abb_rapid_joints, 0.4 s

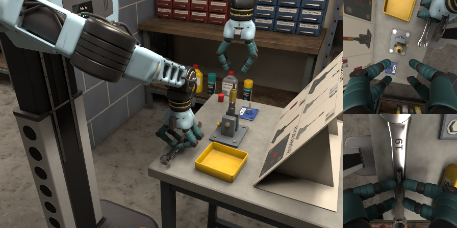R joints 78 8 -118 92 75 -61 92, 367 12 11, 0 0 -100, 100 -3 0, 9, tips 19 -13 108, 19 12 108, -19 12 108, -19 -13 108. L joints 87 47 -88 104 -92 90 -113, 469 178 221, -1 0 -100, -98 -17 1, 32, tips 19 24 131, 19 -24 131, -19 -24 131, -19 24 131. Torso joints 808. Base. Camera 682 -688 575, -38 77 -51, 90 43 -1
T_ROB_R: MoveAbsJ [78.0,8.3,-118.3,91.5,75.4,-61.0,91.9], vmax, fine, tool0;
T_ROB_R: g_MoveTo 9.4;
T_ROB_R: Set_thumb [18.6,-13.5,107.6];
T_ROB_R: Set_index [18.6,12.2,107.6];
T_ROB_R: Set_middle [-18.6,11.7,107.6];
T_ROB_R: Set_ring [-18.6,-13.3,107.8];
T_ROB_L: MoveAbsJ [86.6,47.0,-88.2,104.1,-92.2,90.1,-112.8], vmax, fine, tool0;
T_ROB_L: g_MoveTo 32.3;
T_ROB_L: Set_thumb [18.9,24.2,131.2];
T_ROB_L: Set_index [18.6,-24.3,131.2];
T_ROB_L: Set_middle [-18.6,-24.2,131.1];
T_ROB_L: Set_ring [-18.6,24.1,130.9];
Set_torso [807.8];
Set_base [0.0,0.0,0.0];

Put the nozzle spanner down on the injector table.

T_ROB_R: MoveAbsJ [75.9,7.8,-119.0,89.3,73.9,-59.5,91.4], vmax, fine, tool0;
T_ROB_R: g_MoveTo 0.0;
T_ROB_R: Set_thumb [18.6,-3.6,100.8];
T_ROB_R: Set_index [18.6,-3.0,93.6];
T_ROB_R: Set_middle [-18.6,-1.5,96.2];
T_ROB_R: Set_ring [-18.6,1.4,95.8];
T_ROB_L: MoveAbsJ [85.0,44.6,-89.1,102.1,-94.0,88.0,-117.5], vmax, fine, tool0;
T_ROB_L: g_MoveTo 32.1;
T_ROB_L: Set_thumb [18.9,24.1,131.2];
T_ROB_L: Set_index [18.6,-24.1,131.2];
T_ROB_L: Set_middle [-18.6,-23.9,131.1];
T_ROB_L: Set_ring [-18.6,24.4,130.9];
Set_base [0.0,-0.1,0.0];
